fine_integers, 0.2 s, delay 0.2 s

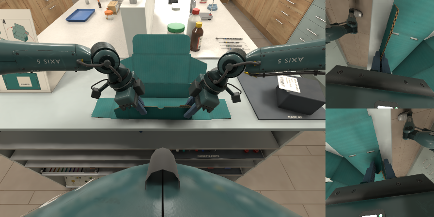R 436 -85 944, 0 43 -90, -100 0 0, 26. L 432 66 953, -1 -35 -94, 100 0 -1, 3. Base. Head 0 50. Camera 106 0 1348, 64 0 -76, 0 -100 0
43555,-8493,94427,-19773,19720,4489,2574,43193,6615,95264,20335,20299,-3791,267,0,0,0,-4,8711

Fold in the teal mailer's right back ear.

46006,-14330,98783,-18958,18887,5624,2010,43202,6584,94879,20285,20403,-3809,297,7,4,3,-6,8703
